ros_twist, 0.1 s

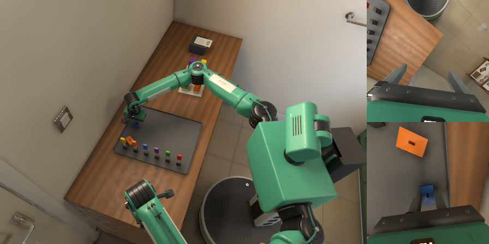R 671 -440 837, 0 0 -100, 92 -39 0, 31. L 618 117 1092, 0 0 -100, 0 100 0, 110. Base. Camera 558 349 2052, -11 -54 -84, -99 11 6

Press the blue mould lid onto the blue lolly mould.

right_twist: {linear: {x: 0.002, y: -0.002, z: 0.164}, angular: {x: 0.00, y: 0.00, z: 0.00}}
right_gripper: {position: 0.000}
left_twist: {linear: {x: 0.000, y: 0.000, z: 0.000}, angular: {x: 0.00, y: 0.00, z: 0.00}}
left_gripper: {position: 0.110}
cmd_vel: {linear: {x: 0.000, y: 0.000}, angular: {z: 0.00}}
